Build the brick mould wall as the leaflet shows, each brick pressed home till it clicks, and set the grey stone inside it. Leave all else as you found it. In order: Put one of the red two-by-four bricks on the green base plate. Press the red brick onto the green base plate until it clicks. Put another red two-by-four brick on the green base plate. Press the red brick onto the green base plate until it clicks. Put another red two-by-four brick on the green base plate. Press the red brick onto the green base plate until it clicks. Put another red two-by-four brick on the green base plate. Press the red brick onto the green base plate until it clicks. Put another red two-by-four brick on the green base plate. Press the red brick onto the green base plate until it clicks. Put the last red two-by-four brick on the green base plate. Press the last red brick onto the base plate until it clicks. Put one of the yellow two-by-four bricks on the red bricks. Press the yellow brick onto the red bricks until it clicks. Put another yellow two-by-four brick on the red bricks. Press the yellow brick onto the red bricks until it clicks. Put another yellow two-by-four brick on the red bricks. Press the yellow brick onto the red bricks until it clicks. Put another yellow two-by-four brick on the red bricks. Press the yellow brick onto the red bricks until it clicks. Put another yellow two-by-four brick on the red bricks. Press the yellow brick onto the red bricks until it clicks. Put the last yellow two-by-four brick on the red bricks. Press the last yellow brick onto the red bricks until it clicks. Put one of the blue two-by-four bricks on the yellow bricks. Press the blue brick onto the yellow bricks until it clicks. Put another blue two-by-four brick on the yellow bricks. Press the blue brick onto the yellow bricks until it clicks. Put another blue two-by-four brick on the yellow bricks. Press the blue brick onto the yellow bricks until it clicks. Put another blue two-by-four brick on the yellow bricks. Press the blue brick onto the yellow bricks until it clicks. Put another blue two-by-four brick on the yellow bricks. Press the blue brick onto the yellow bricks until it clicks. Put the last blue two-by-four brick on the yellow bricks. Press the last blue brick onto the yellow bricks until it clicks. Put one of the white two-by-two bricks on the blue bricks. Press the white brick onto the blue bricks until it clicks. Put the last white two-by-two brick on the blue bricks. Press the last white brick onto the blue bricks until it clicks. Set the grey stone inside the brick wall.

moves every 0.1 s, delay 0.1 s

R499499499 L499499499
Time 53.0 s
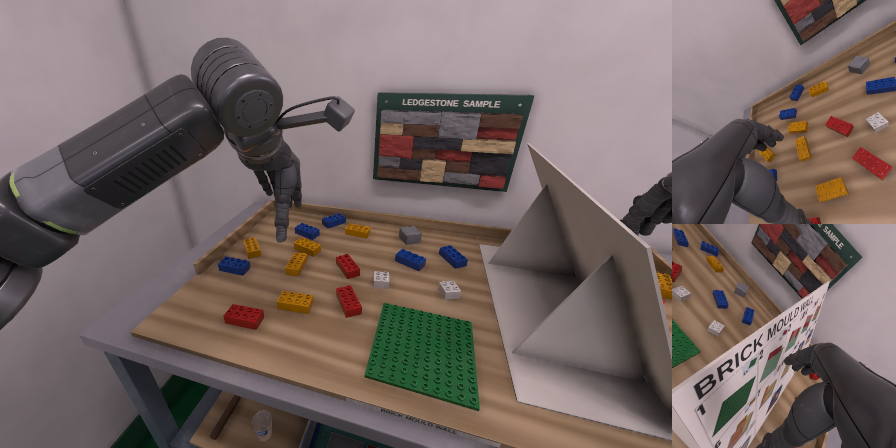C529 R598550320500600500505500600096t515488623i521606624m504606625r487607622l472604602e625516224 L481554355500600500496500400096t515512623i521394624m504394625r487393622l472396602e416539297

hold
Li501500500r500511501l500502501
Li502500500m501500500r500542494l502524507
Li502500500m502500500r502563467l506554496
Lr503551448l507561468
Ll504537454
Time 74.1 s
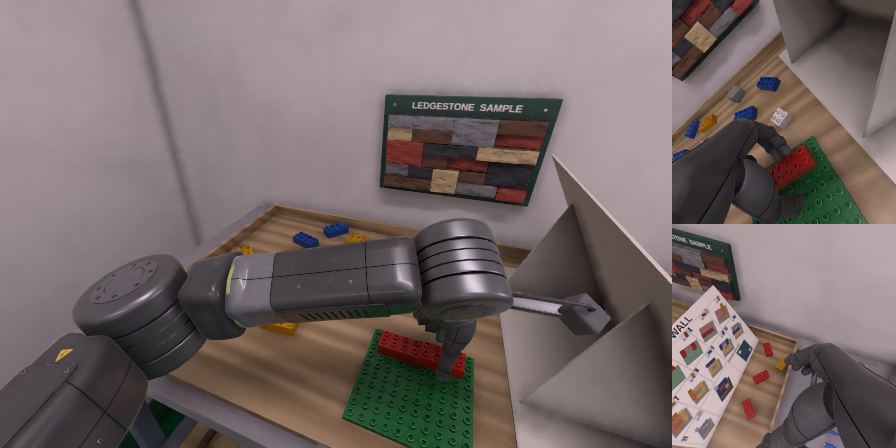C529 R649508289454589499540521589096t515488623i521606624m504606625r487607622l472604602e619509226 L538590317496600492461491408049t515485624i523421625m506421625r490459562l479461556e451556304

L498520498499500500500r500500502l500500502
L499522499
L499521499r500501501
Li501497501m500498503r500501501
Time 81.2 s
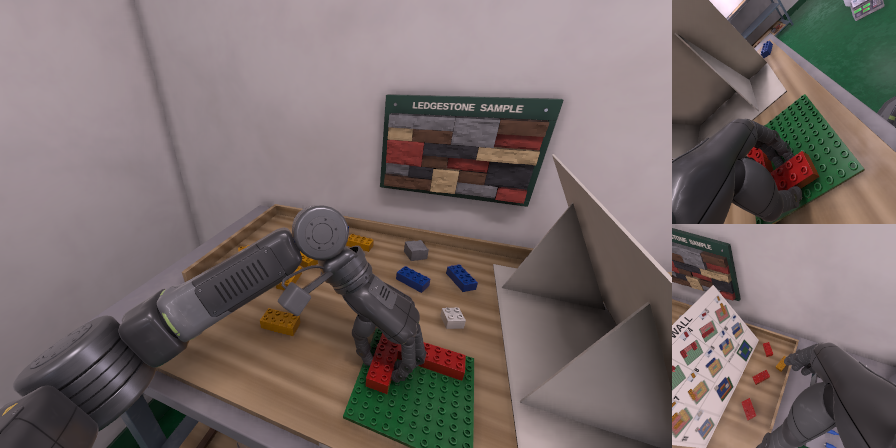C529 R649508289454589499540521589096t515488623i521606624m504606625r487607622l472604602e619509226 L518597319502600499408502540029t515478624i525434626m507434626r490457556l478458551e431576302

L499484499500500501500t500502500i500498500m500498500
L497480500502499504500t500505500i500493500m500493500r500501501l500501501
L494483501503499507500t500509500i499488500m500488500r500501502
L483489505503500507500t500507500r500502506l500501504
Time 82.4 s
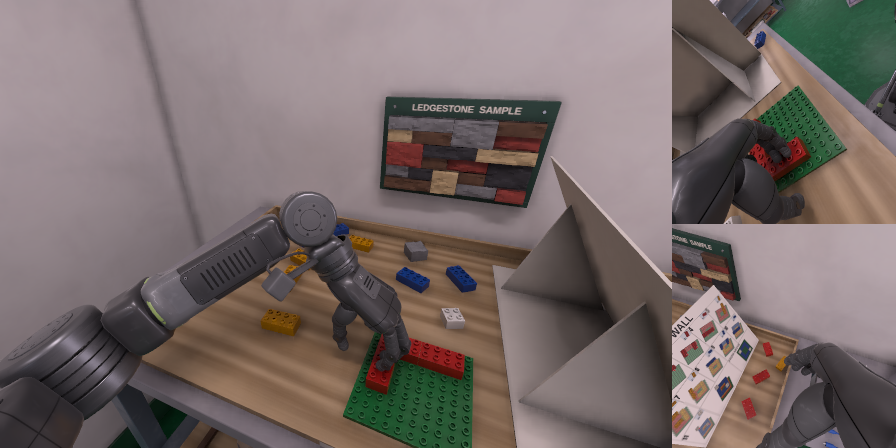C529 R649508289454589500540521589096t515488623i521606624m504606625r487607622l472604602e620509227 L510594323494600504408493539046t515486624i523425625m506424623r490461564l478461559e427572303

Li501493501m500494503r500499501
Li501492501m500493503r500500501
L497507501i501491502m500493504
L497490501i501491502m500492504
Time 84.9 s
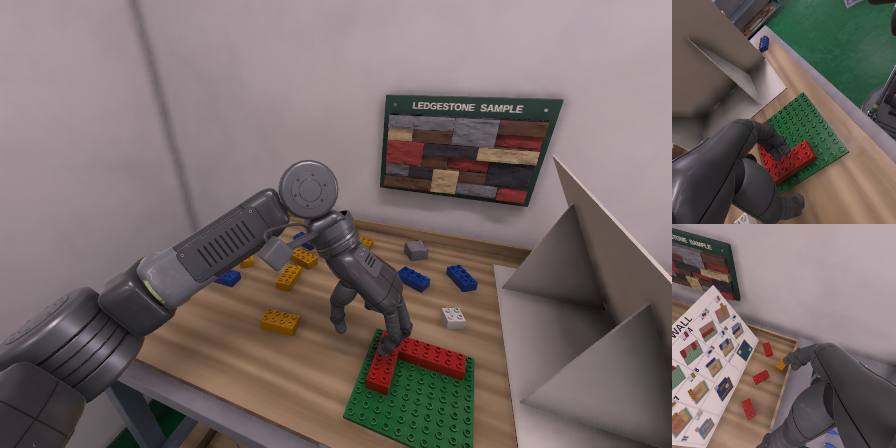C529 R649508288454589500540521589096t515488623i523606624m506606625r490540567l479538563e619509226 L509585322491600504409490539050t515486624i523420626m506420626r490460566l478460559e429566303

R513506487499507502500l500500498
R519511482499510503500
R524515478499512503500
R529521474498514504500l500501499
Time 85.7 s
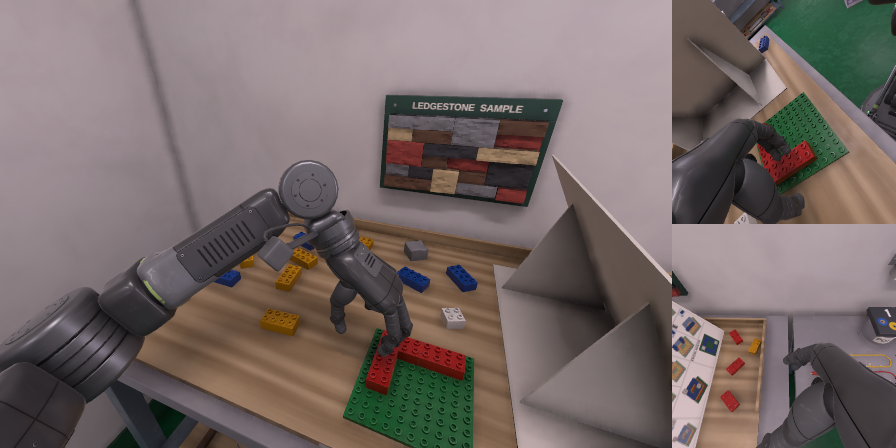C529 R668523273446583513564531570096t515488623i523606624m506606625r490540566l479539560e627520215 L509585322491600504409490539050t515486624i523420626m506420626r490460566l478460559e429566303

R530550481495518509500
R526555488494518509500
R522557496494517508500e513545500
R517557505494515507500
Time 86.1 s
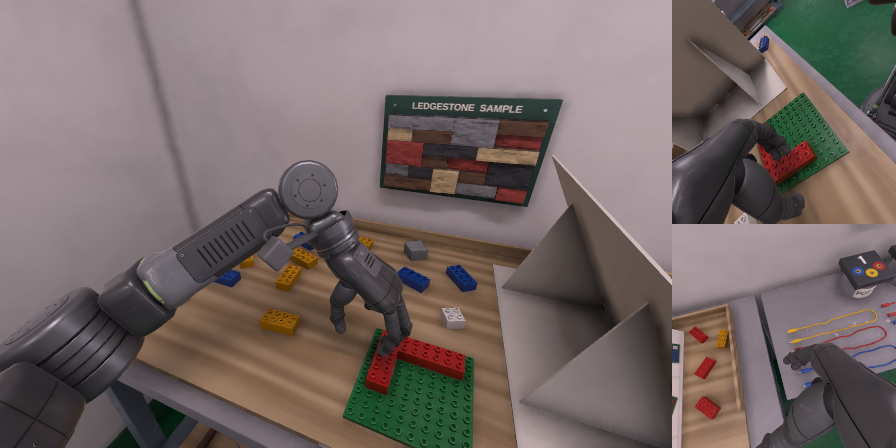C529 R681544267440577523575544550096t515488623i523606624m506606625r490540566l479539560e632534210 L509585322491600504409490539050t515486624i523420626m506420626r490460566l478460559e429566303

R511556515494514506500
R505551525494513505500
R499544535495511503500e504536525
R495536543495510501500e502532530
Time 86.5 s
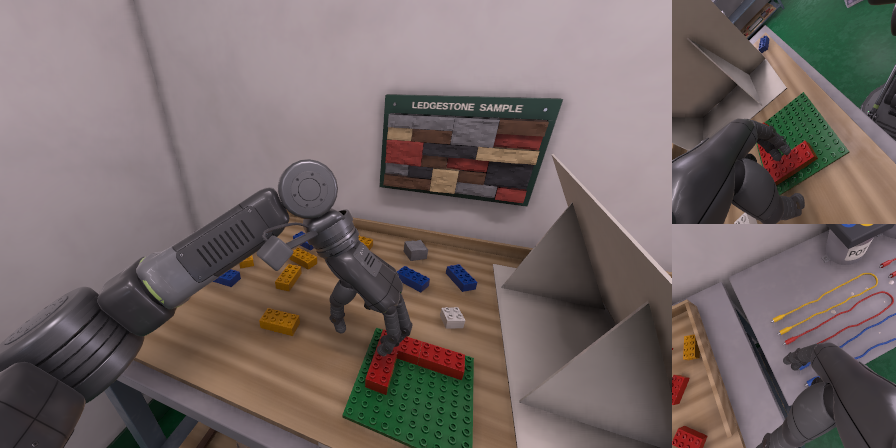C529 R685566275439574529579554531096t515488623i523606624m506606625r490540566l479539560e636551214 L509585322491600504409490539050t515486624i523420626m506420626r490460566l478460559e429566303

R490526549496509499500
R486513554498508497500
R484503555499507494500
R483494554499505491500
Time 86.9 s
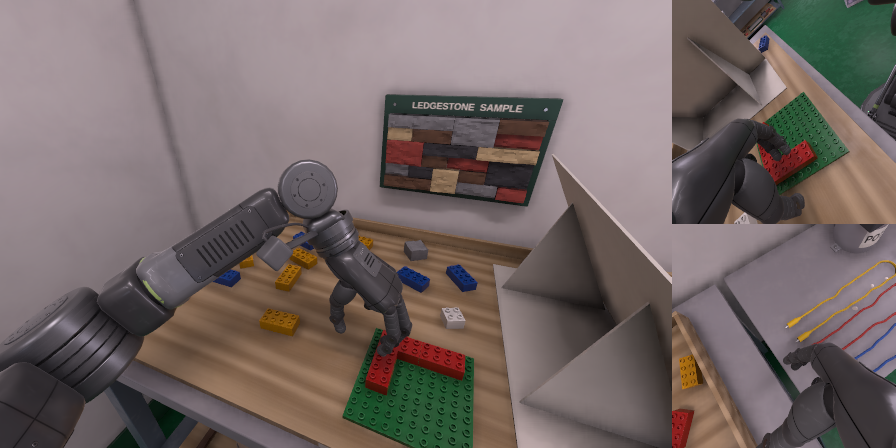C529 R683576292443575532582554520096t515488623i523606624m506606625r490540566l479539560e636562227 L509585322491600504409490539050t515486624i523420626m506420626r490460566l478460559e429566303

R484488550497502486500
R489486539494497481500
R495486527490493477500
R500486516488492476500
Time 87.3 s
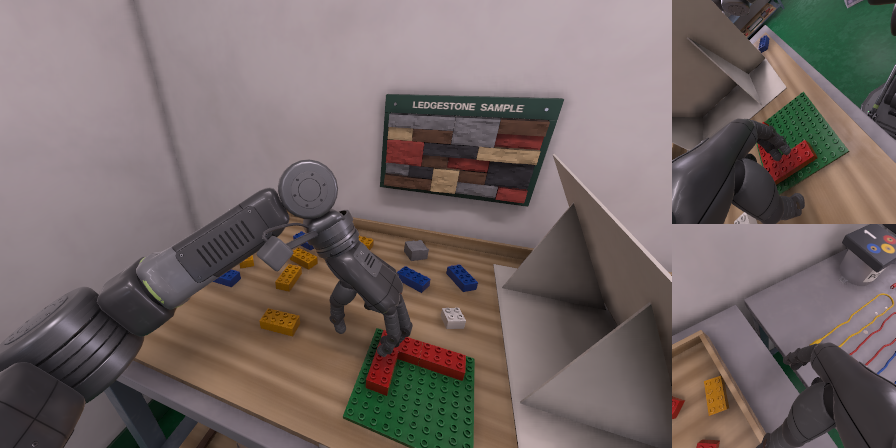C529 R678572314461588527592535516096t515488623i523606624m506606625r490540566l479539560e633564243 L509585322491600504409490539050t515486624i523420626m506420626r490460566l478460559e429566303

R502486510487492478500
R502485507489493481500
R501484506490494483500
R500485504492495486500
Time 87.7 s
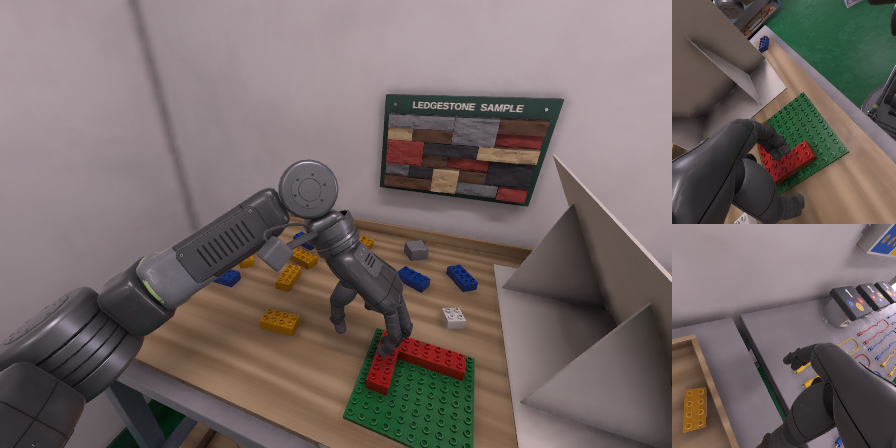C529 R680567317487599508597511522096t515488623i523606624m506606625r490540566l479539560e630561250 L509585322491600504409490539050t515486624i523420626m506420626r490460566l478460559e429566303

R499487503494497490500
R499491501496498494500
hold
hold
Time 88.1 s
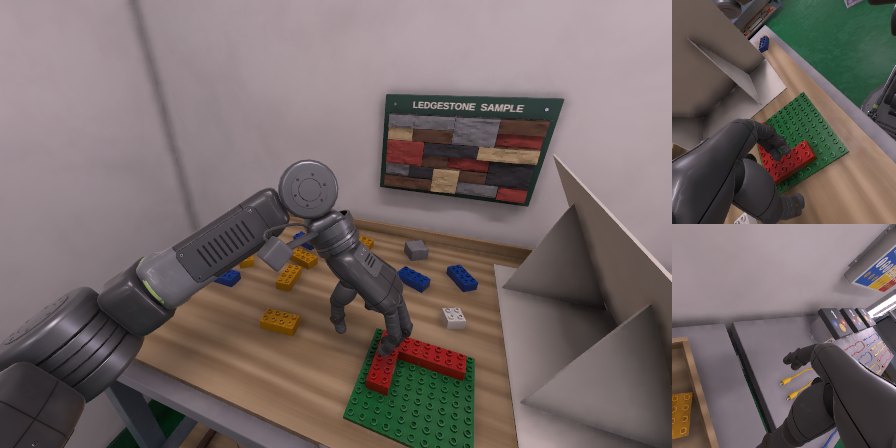C529 R681563318500600500597500526096t515488623i523606624m506606625r490540566l479539560e629559253 L509585322491600504409490539050t515486624i523420626m506420626r490460566l478460559e429566303

R497500501i500498501 L498497499500499500500
R489505510t500506501i500491501m500494500 L488491499499495499500
R479511522t500511501i500486501m500488500 L475483500499489497500
R467518534t500511501i501488500m500488500 L463475500499483495500e460494490
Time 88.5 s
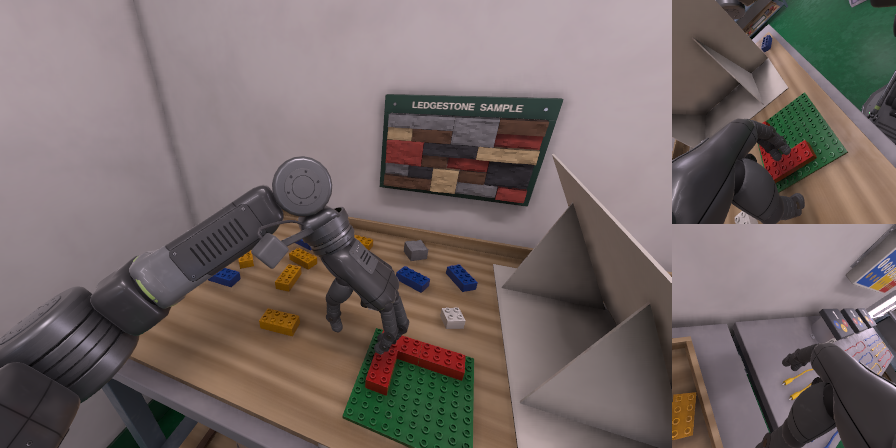C529 R678565321499600500597501526095t515491624i523599626m506603625r490540566l479539560e628559254 L507583322492600503407491535050t515486624i523420626m506420626r490460566l478460559e427565303

R460522541t500512500i501490500m500488500 L457470499499478493500
R457525544t500512500i500489500m500488500 L455469498499475493500
R458525545t500512500i500490500m500488500 L457470498499473492500
R459526545t500506500i500496500m500495500 L459471498500473492500
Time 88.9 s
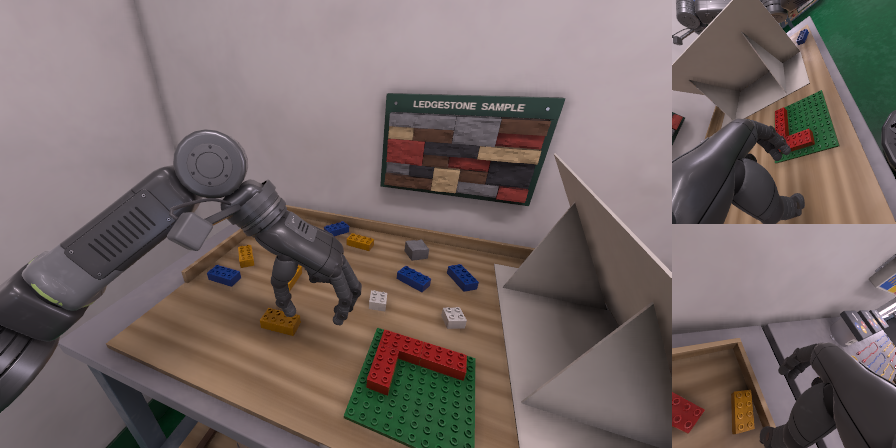C529 R663574338500600500597500526064t515507624i524584626m506587625r490540566l479539560e623564263 L491571322500600500400500505050t515486624i523420626m506420626r490460566l478460559e410563297

R460526543t500504500i500497500m500495500 L460472498501473492500
R468525534501500499500t500499500i500499500m500499500 L460473498502472493500
R478521522t500509499i500495499m500495499r500500499l500500499 L461473498502472493500
R489512510t500502500i500499500m500498500r500499500l501500500 L462473497503471493500e466489469
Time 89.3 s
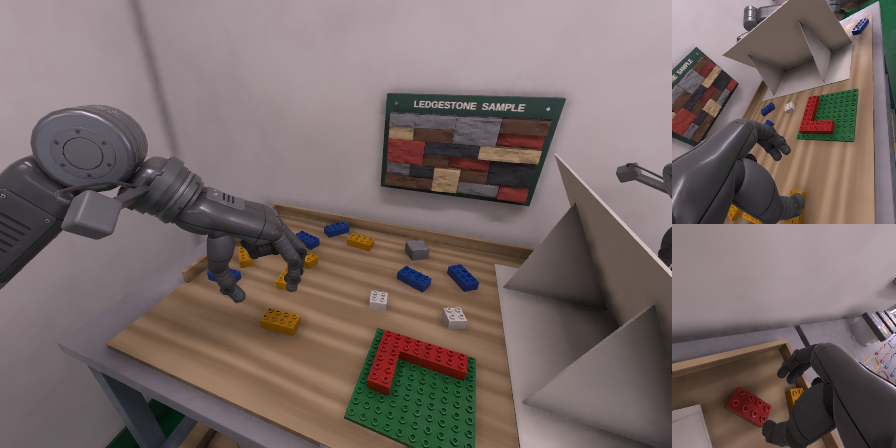C529 R650585354500600500597500526055t515511624i524580626m506581625r490540566l479539560e613567275 L475561321510599504406511467050t515486624i523420626m506420626r490460566l478460559e393561286

R496503502500500500500t500506500i500497500m500496500r500499500 L464474497504471493500e469488468
Rt500499500i500502500m500501500r500500501 L463474497505471493500
Rt500499500i500501500m500501500 L464475497505472494500
L464476498506472494500
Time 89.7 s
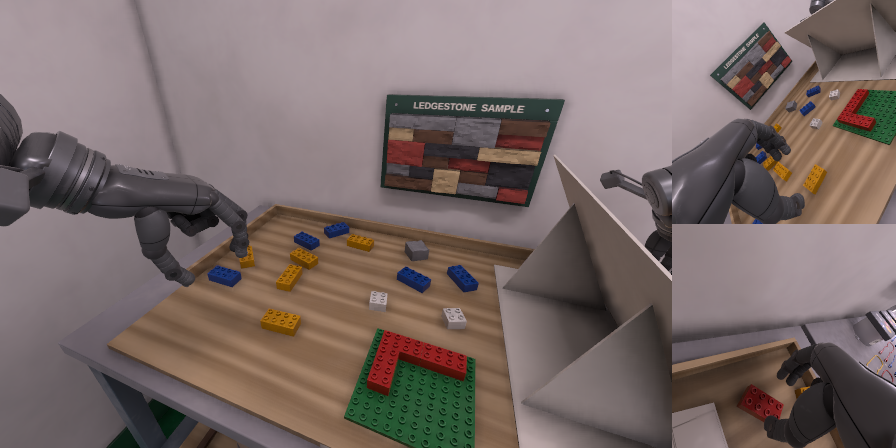C529 R648587356500600500597500526048t515516624i524578625m506579625r490540566l479539560e611568277 L461550322517597516429523434050t515486624i523420626m506420626r490460566l478460559e380557274

L465475498506472495500
L465474497507472496500
L465474496507472497500
L464474497507472498500
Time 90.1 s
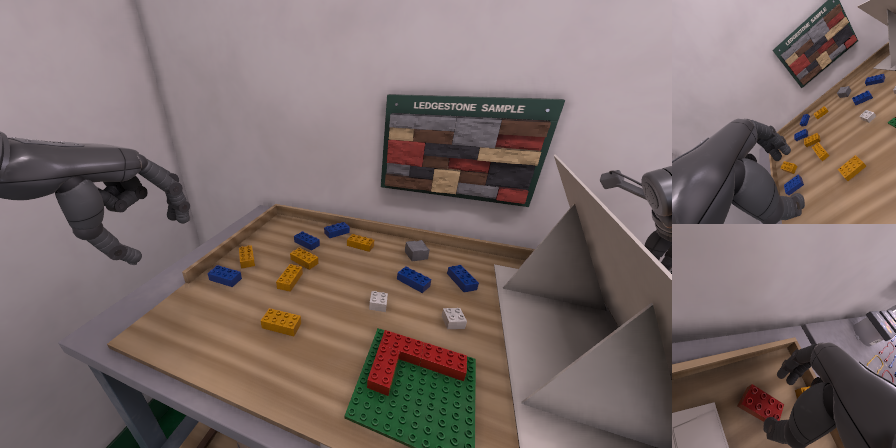C529 R648588356500600500597500526050t515515624i524579625m506579625r490540566l479539560e611568277 L447540322514594531461534414050t515486624i523420626m506420626r490460566l478460559e374553264

R500499499 L463473497507472498500
L462472498508472499500
L461471497508473500500
L460470497507474501500
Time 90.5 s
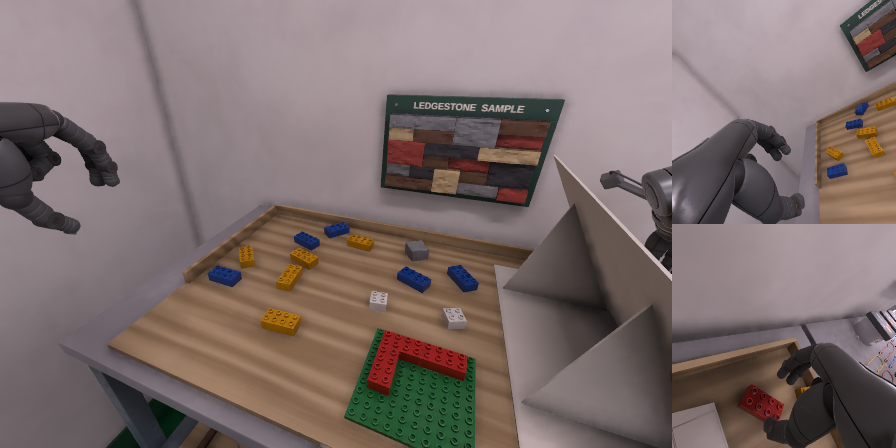C529 R648588356500600500597500526050t515515624i524579625m506579625r490540566l479539560e611568277 L431530322502590544497544410050t515486624i523420626m506420626r490460566l478460559e372549261

L460470498507476502500
L465474499505480502500
L473480499503486502500e501490498
L485489499502493501500e500494497
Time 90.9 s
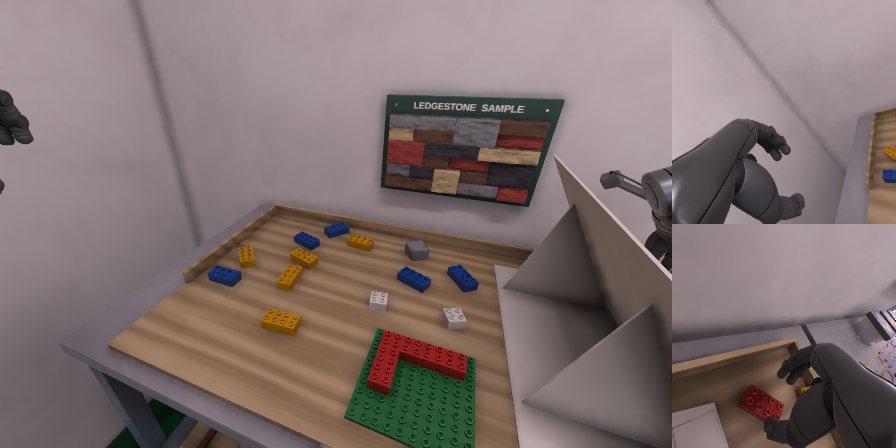C529 R648588356500600500597500526050t515515624i524579625m506579625r490540566l479539560e611568277 L415518322486586549524551417050t515486624i523420626m506420626r490460566l478460559e373544261

hold
hold
hold
hold
hold
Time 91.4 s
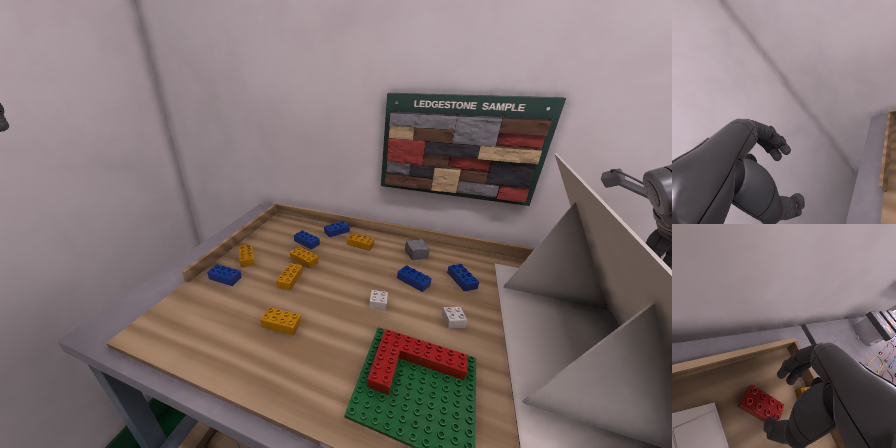C529 R648587356500600500597500526050t515515624i524579625m506579625r490540566l479539560e611568277 L413516321484585550527552419050t515486624i523420626m506420626r490460566l478460559e373542260

hold
R501499499 L501499499
hold
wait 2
R498510498t500503500i500497500m500497500
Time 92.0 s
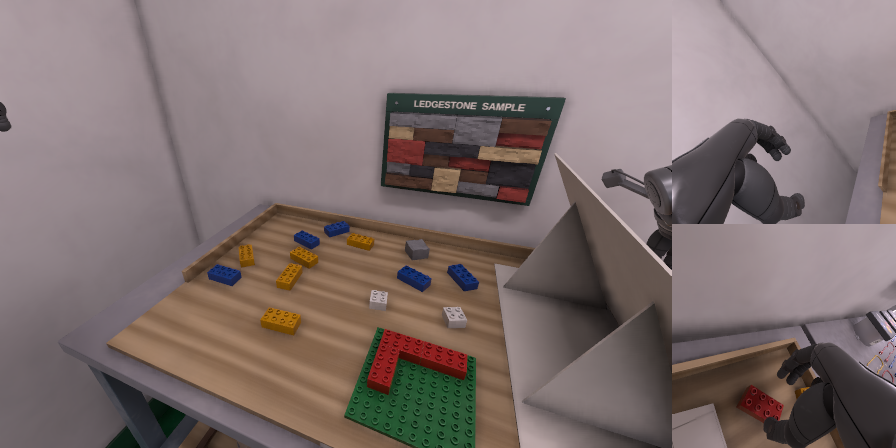C529 R649587356500600500597500526050t515515624i524579625m506579625r490540566l479539560e611568277 L413516321484585550526552419050t515486624i523420626m506420626r490460566l478460559e373542260

R497521498t500505500i500495500m500495500
R498526498i500495500
R499521499t500504500i500495500m500495500
R500514499t500504500i500495500m500495500
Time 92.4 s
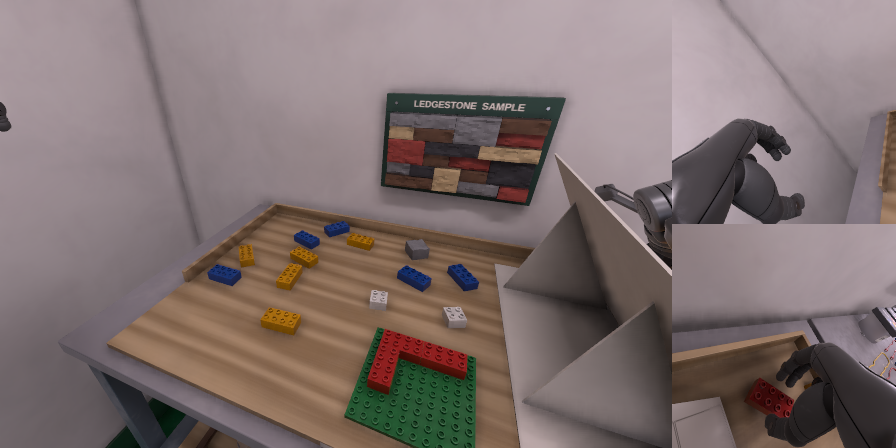C529 R648594356500600500597500526042t515518624i524575625m506575625r490540566l479539560e612572275 L413516321484585550526552419050t515486624i523420626m506420626r490460566l478460559e373542260

R500506499i500495500m500495500
Rt500504500i500495500m500495500
Rt500504500i500495500m500495500
Rt500504500i500495500m500495500
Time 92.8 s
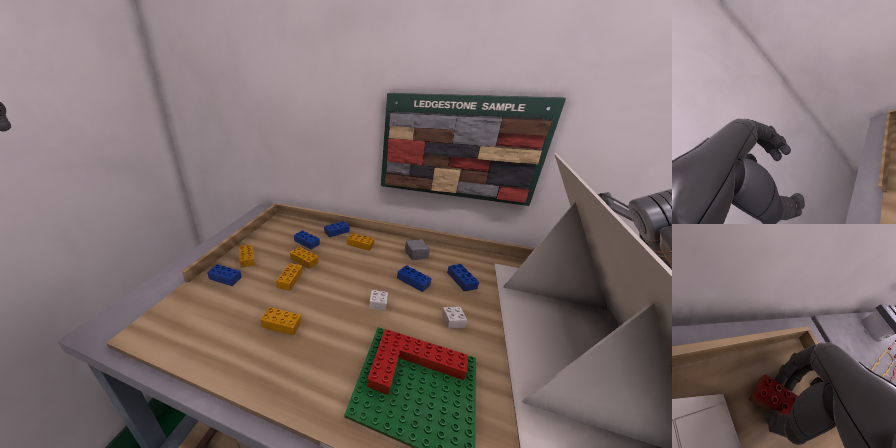C529 R648598356500600500597500526031t515523624i524568625m506569625r490540566l479539560e612575274 L413516321484585550526552419050t515486624i523420626m506420626r490460566l478460559e373542260

R499496499t499500500i500499500m501500500
R499483499t500506499i499498499m500498499r500500499l500500499
R498467499t501513497i499495498m500496498r500500497l500500497
R491451497t502517496i499493498m499493497
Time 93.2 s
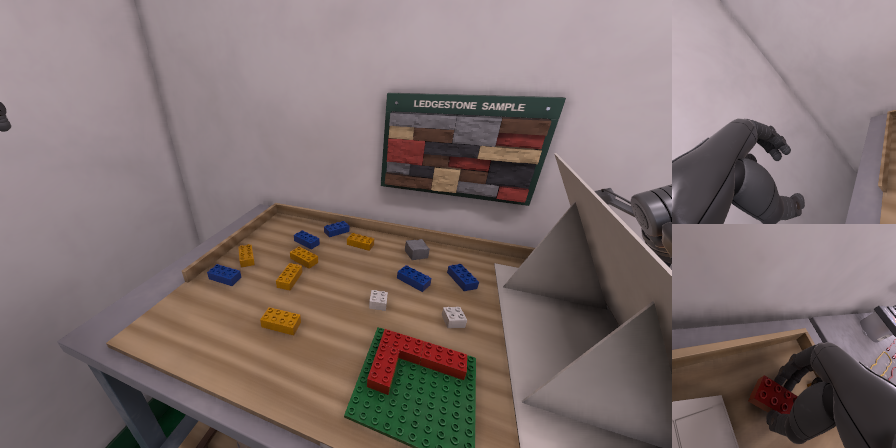C529 R648594356500600500597500526029t515523624i524567625m506567625r490540566l479539559e612574275 L413516321484585550526552419050t515486624i523420626m506420626r490460566l478460559e373542260

R481442496500499501500t502515496r500500497
R471439495t501515496i499492498m500492497r500500497l501500498
R466443494500500500500r500500497l501501498
R469454494r500500497l501501498e490477509
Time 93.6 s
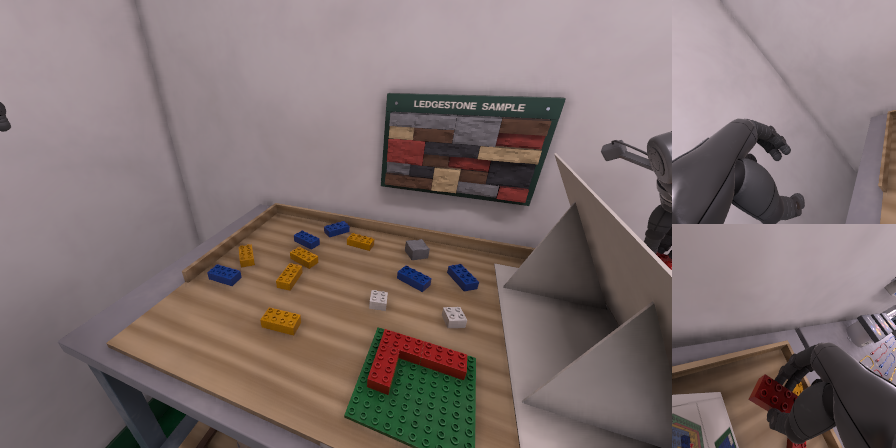C529 R640572354500600500596500527027t515525624i524567625m506567625r490540562l479539556e610564279 L413516321484585550526552419050t515486624i523420626m506420626r490460566l478460559e373542260

R475465495r500500497l500500498e492480506
R479470496e493480505
R478470497r500501497l500500498e498471499
R476466496e503457491 L500499499
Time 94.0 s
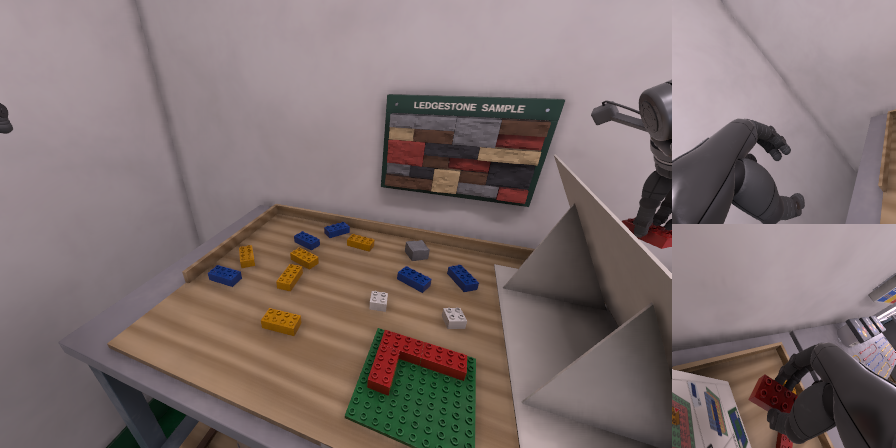C529 R629558353500600500596500526027t515525624i524567625m506567625r490540559l479540554e606556282 L413517322484585550526552419050t515486624i523420626m506420626r490460566l478460559e373542260

R475464494e501451490
R473460493m499493498r499501499l500501499e495451491
R468455494e484447492
R463448493e475443494
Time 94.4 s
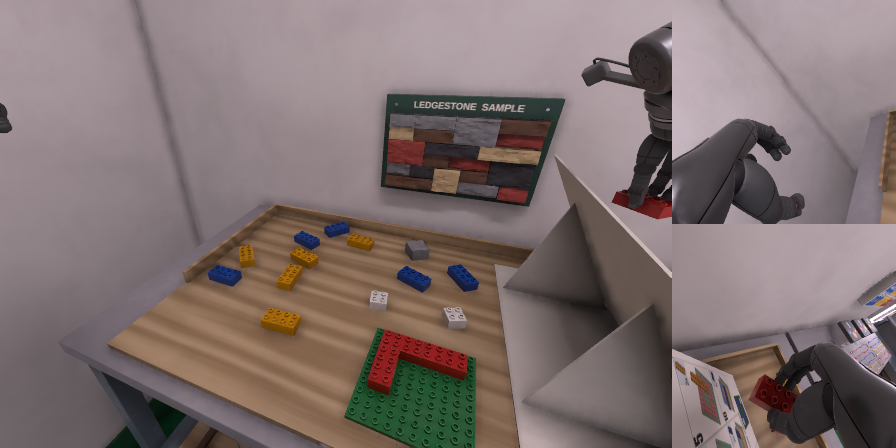C529 R618544352500600500596500526027t515525624i524567625m506567625r490541557l479541552e606538278 L413517322484585550526552419050t515486624i523420626m506420626r490460566l478460559e373543260

R459448491r500502499l500501499e469446493
R454452488e467449490
R449461483e470453484
R444471477e474457479
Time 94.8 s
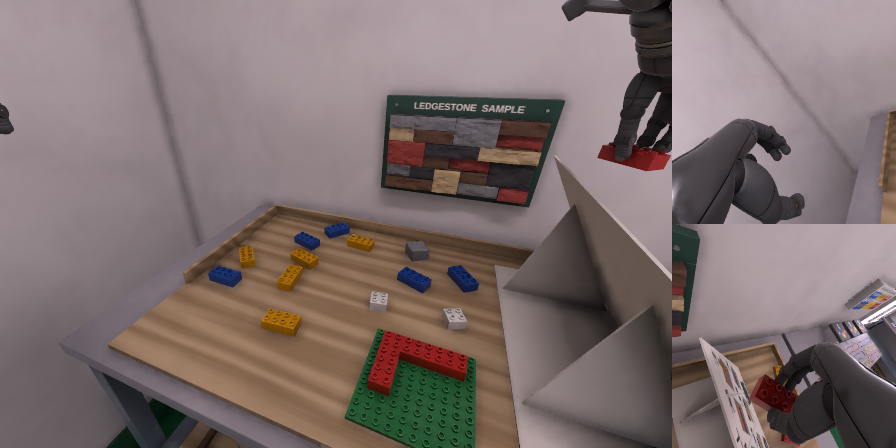C529 R601524348500600500597500526027t515525624i523567625m506567625r490543556l478542551e595516275 L413517322484585550526552419050t515486624i523420626m506420626r490460566l478460559e373543260

R443485473e480464477
R441494470e482469476
R441500468e482473478
R445501470e480477481
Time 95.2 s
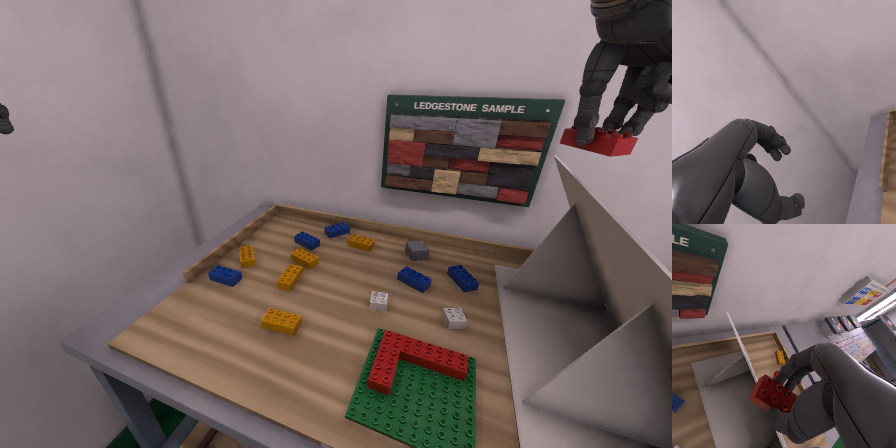C529 R578518338500600501597499526027t515525624i523567625m506567625r490543556l478542551e587501266 L413517322484585550526552419050t515486624i523420626m506420626r490460566l478460559e373543260

R455501475e481483486
R469501482e486490492
R485500490e492495497
R496499496
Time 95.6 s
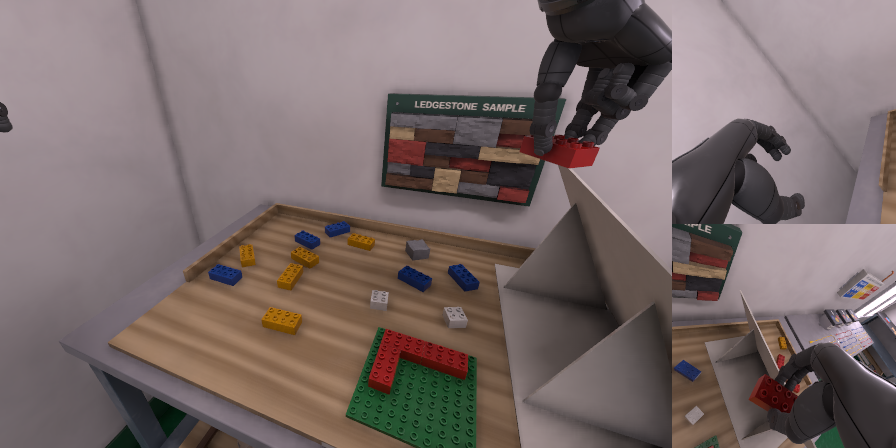C529 R561519329500600501597500526027t515525624i523567625m506567625r490543556l478542551e580493260 L413517322484585550526552419050t515486624i523420626m506420626r490460566l478460559e374543260

hold
hold
hold
B500502494
B501505480
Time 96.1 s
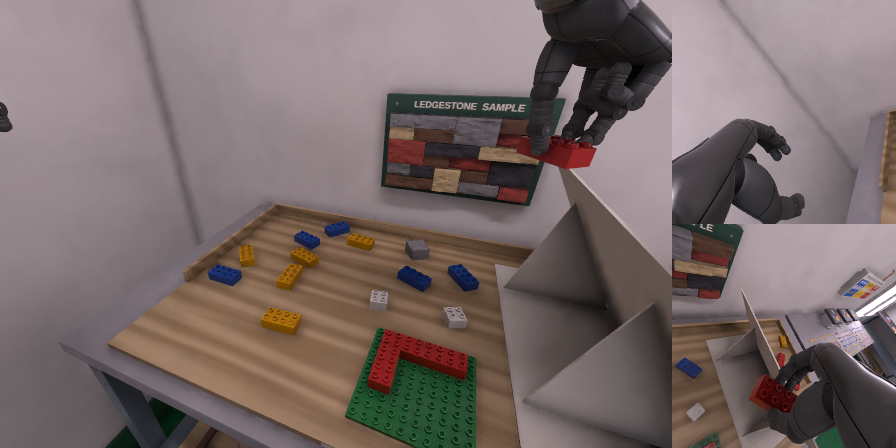C529 R561519329500600500597500526027t515525624i523567625m506567625r490543556l478542551e579492259 L413517322484585550526552419050t515486624i523420626m506420626r490460566l478460559e374543260

B502510463
B503514448
B503517438
B504518433
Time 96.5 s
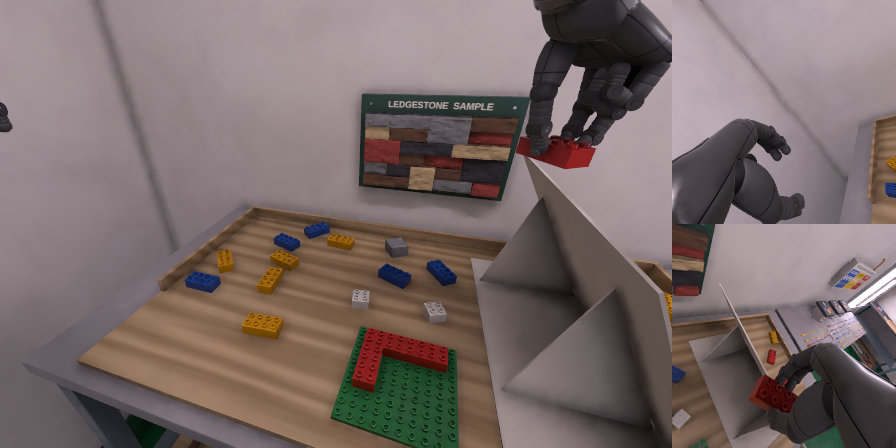C529 R561519329500600500597500526027t515525624i523567625m506567625r490543556l478542551e579493260 L413516322484585550526552419050t515486624i523420626m506420626r490460566l478460559e373543261

B504518433
B503516442
B502512454
B501508468
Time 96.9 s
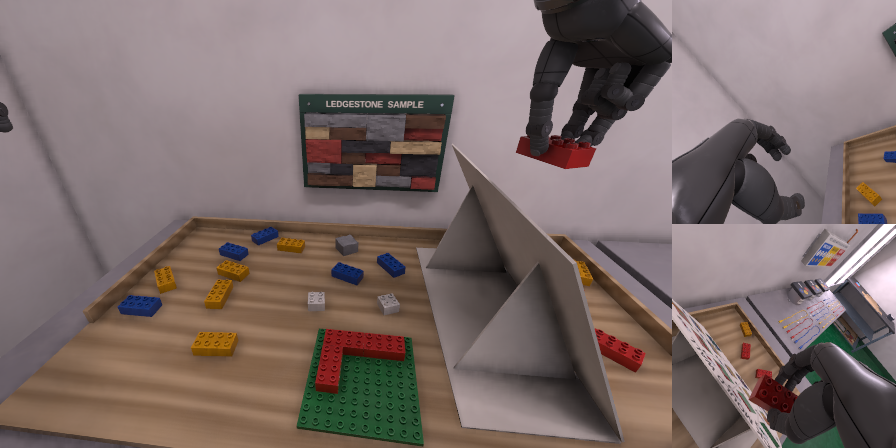C529 R561519329500600500596500526027t515525624i523567625m506567625r490543556l478542551e579492259 L413517322484585550526552419050t515486624i523420626m506420626r490460566l478460559e374543260

B501504485
hold
hold
hold
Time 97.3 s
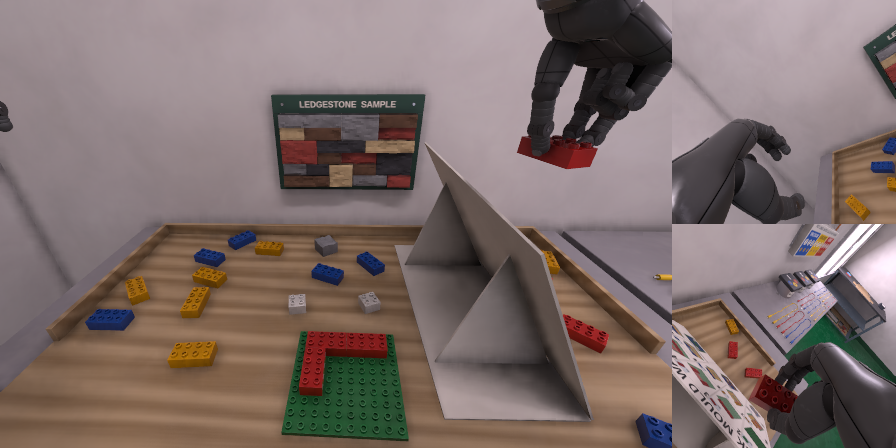C529 R561519329500600500596500526027t515525624i523567625m506567625r490543556l478542551e580493259 L414516321484585550526552419050t515486624i523420626m506420626r490460566l478460559e374542261

hold
R486502494500501500500e491496499
R470505488500502500500e482492497
R453508482500504500500e470489495
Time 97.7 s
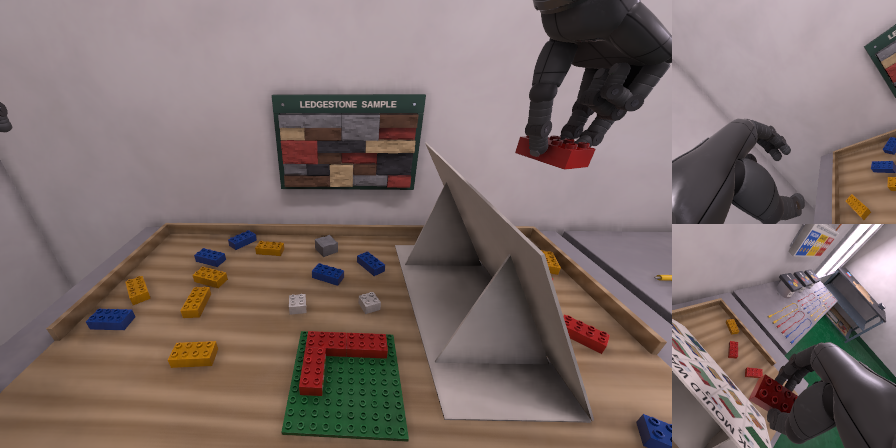C529 R559519328499600500597500526027t515525624i523567625m506567625r490543556l478542551e578492259 L413517322484585550526552419050t515486624i523420626m506420626r490460566l478460559e373543260

R445511479500506500500e463490496
R443521479500506500500e463494500
R449531481500507500500e469499504
R462545486500507501500e478504510
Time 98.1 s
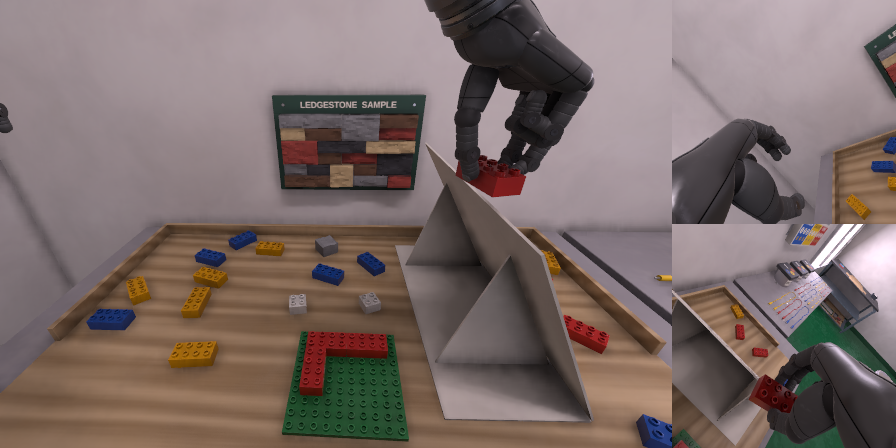C529 R538524321500600501598500519027t515525624i523567625m506567625r490543556l478542551e565488258 L413517322484585550526552419050t515486624i523420626m506420626r490460566l478460559e374543260

R473555491500508501500e485508514 L503498499
R482561495499508501500e489511518
R486563496499508500500e494518527
R488564497500507500500e495522530
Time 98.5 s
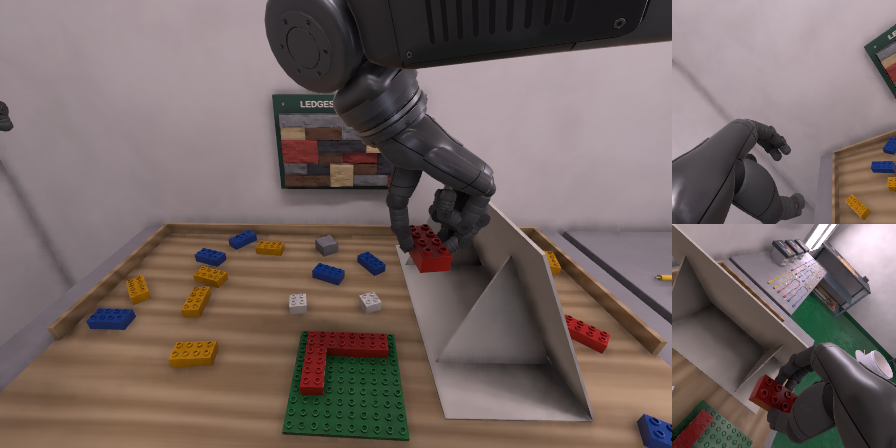C529 R525546317500600500600500508027t515525624i523567625m506567625r490543556l478542551e558491263 L414516322484585550526552419050t515486624i523420626m506420626r490460566l478460559e374542261

R488564497500507501500e491523527
R488564497500507501500
R489563497500506500500e489530530
R492551497500504500500e493529527
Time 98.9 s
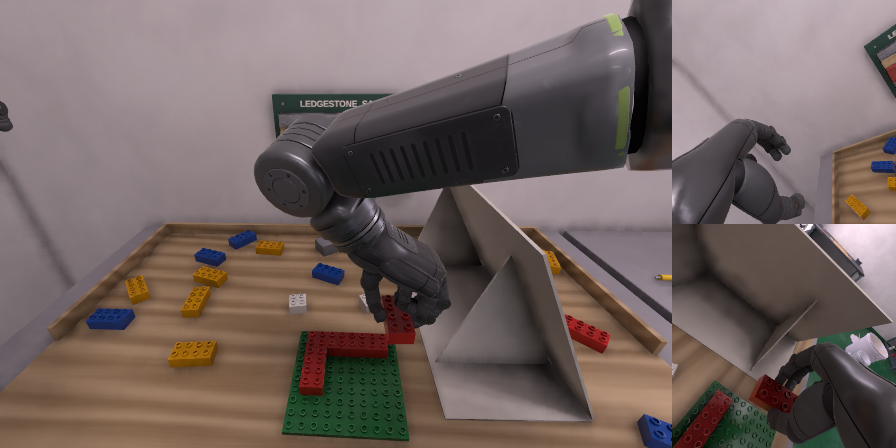C529 R519572316500600500600500498027t515525624i523567625m506567625r490543556l478542551e554500274 L414516321484585550526552419050t515486624i523420626m506420626r490460566l478460559e374542260

R495538498500503501500e498526522
R498519498e500515512
R500506499
hold
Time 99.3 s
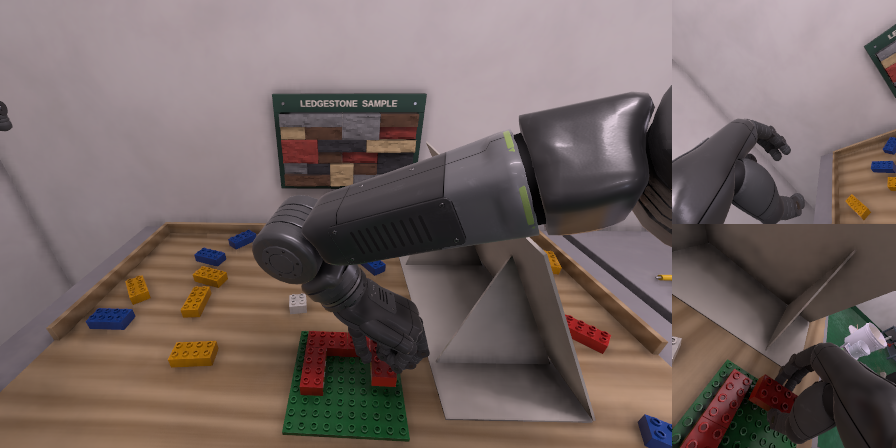C529 R517588316500600500600500494027t515525624i523567625m506567625r490543556l478542551e553509282 L414516321484585550526552419050t515486624i523420626m506420626r490460566l478460559e374542260

hold
hold
hold
R502499499
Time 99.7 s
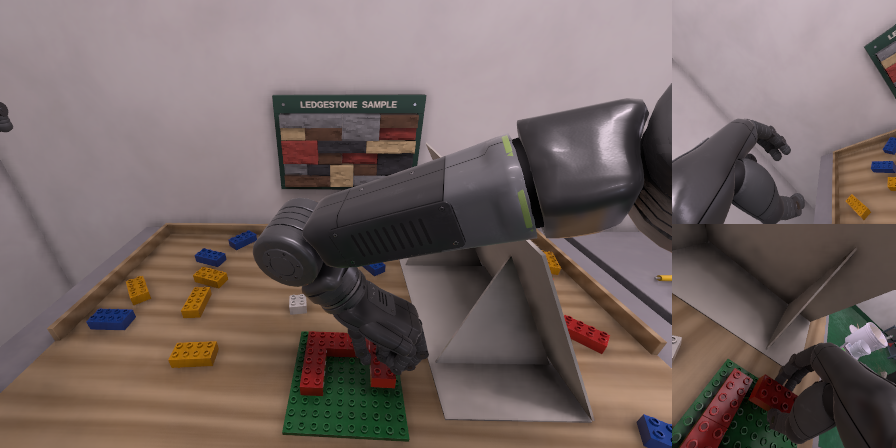C529 R517589316500600500600500494027t515525624i523567625m506567625r490543556l478542551e553510283 L414517322484585550526552419050t515486624i523420626m506420626r490460566l478460559e374542261

R503499499
hold
hold
hold
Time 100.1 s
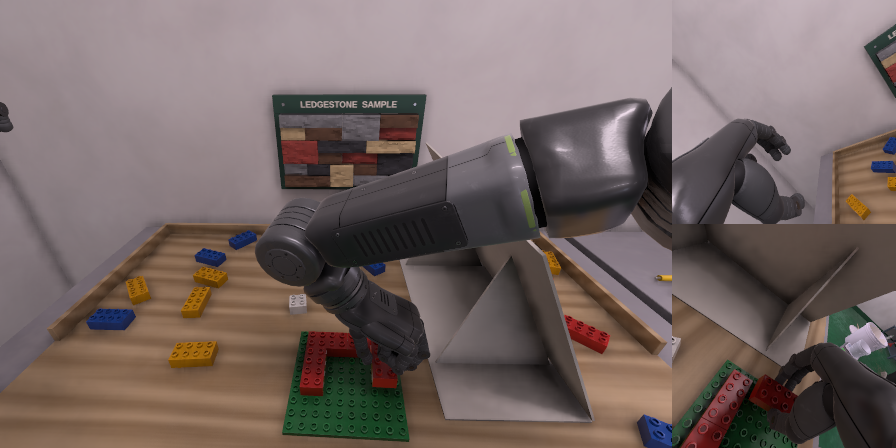C529 R517589316500600500600500494027t515525624i523567625m506567625r490543556l478542551e554510283 L414517322484585550526552419050t515486624i523420626m506420626r490460566l478460559e374542261

R499508500500500499500e498510507
R498516500500500498500e497519513
R498516500e497518512
R500510501
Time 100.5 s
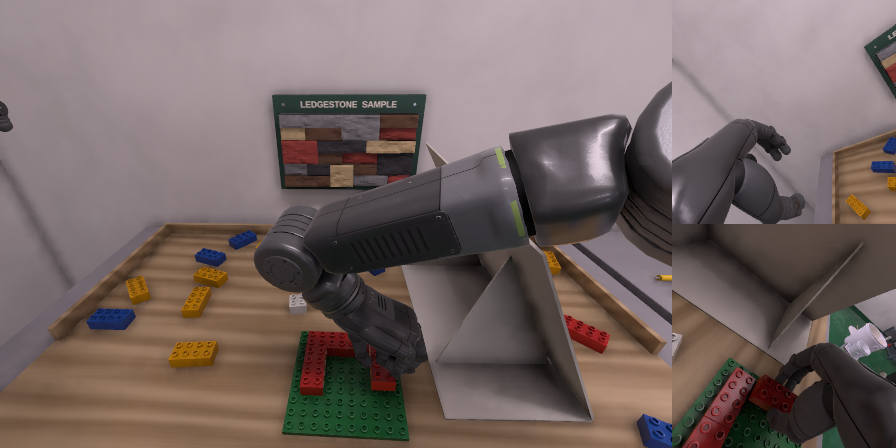C529 R517592316501600500600499494027t515525624i523567625m506567625r490543556l478542551e554513285 L414516321484585550526552419050t515486624i523420626m506420626r490460566l478460559e374542261

R501505500
R501503500
R501501500
hold
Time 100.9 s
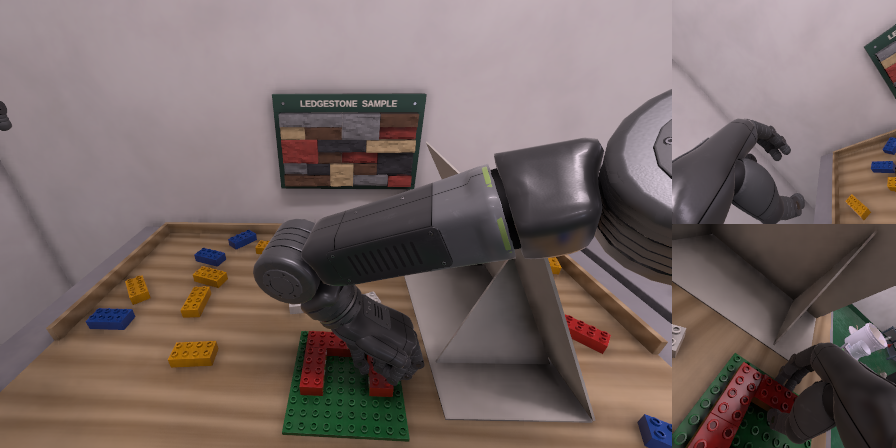C529 R516595317502600500600498494027t515525624i523567625m506567625r490543556l478542551e553516287 L414516321484585550526552419050t515486624i523420626m506420626r490460566l478460559e374542261

hold
Rt500511498i500494499m500494498
Rt500504499i500498499m500498499
R501498499t500499500i500501500m500501500
R501497499t500499500
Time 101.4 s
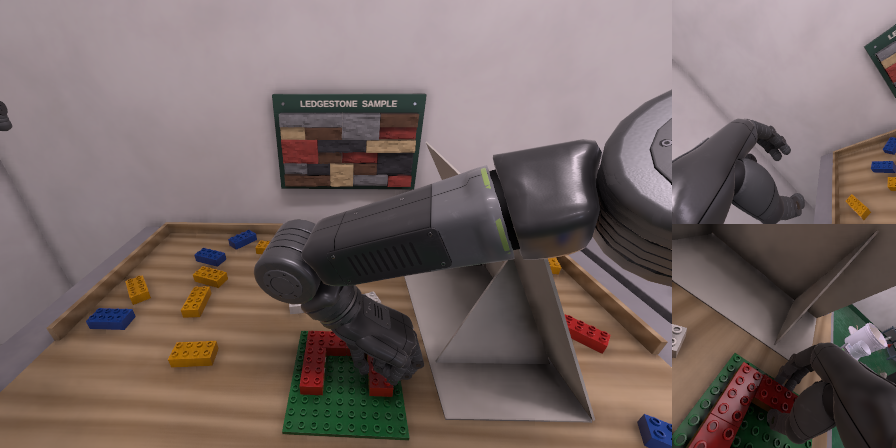C529 R516596317502600500600498494028t515524624i524567625m506567625r490543556l478542551e553516287 L414516321484585550526552419050t515486624i523420626m506420626r490460566l478460559e374542261

R501491499t500499500i500502500m500502500
R500485499t500498500i500503500m500503500
R499482499500499504500t500494500i500507500m500507500r500499501l500499501
R496483499501499508500t500492500i500510500m500510500r500499502
